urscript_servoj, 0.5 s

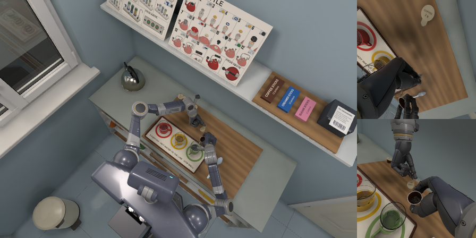R joints 29 47 -65 104 29 -70 37, 530 -3 975, 15 27 -95, 92 31 23, 31, tips 13 22 124, 24 68 126, 6 68 125, -10 43 56, -22 41 51. L joints 26 95 -105 60 122 -64 125, 617 61 973, 15 -87 -47, 8 -47 88, 0, tips 15 -43 125, 16 -54 126, 6 -45 62, -10 -43 56, -22 -42 51. Torso joints 580. Base. Camera -9 -112 2347, 36 22 -91, 61 -79 5
servoj([0.5005, 0.8276, -1.1291, 1.8182, 0.5116, -1.2195, 0.6523]) # right
rq_move(174) # right
set_thumb([0.013, 0.022, 0.124]) # right
set_index([0.024, 0.068, 0.126]) # right
set_middle([0.006, 0.068, 0.125]) # right
set_ring([-0.010, 0.043, 0.056]) # right
set_little([-0.022, 0.041, 0.051]) # right
servoj([0.4588, 1.6609, -1.8349, 1.0559, 2.1355, -1.1116, 2.1891]) # left
rq_move(255) # left
set_thumb([0.015, -0.043, 0.125]) # left
set_index([0.016, -0.054, 0.126]) # left
set_middle([0.006, -0.045, 0.062]) # left
set_ring([-0.010, -0.043, 0.056]) # left
set_little([-0.022, -0.042, 0.051]) # left
set_torso([0.580])
set_base([0.000, 0.000, 0.0000])

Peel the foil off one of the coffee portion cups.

servoj([0.3939, 0.9186, -1.4070, 1.9317, 0.1194, -1.4306, 0.6026]) # right
rq_move(213) # right
set_thumb([0.017, 0.047, 0.118]) # right
set_index([0.023, 0.055, 0.122]) # right
set_middle([0.006, 0.056, 0.121]) # right
set_little([-0.021, 0.041, 0.051]) # right
servoj([0.2003, 1.5381, -2.0077, 0.6857, 2.0209, -1.1856, 2.1444]) # left
set_thumb([0.018, -0.075, 0.111]) # left
set_index([0.023, -0.021, 0.109]) # left
set_middle([0.006, -0.045, 0.063]) # left
set_little([-0.021, -0.041, 0.052]) # left
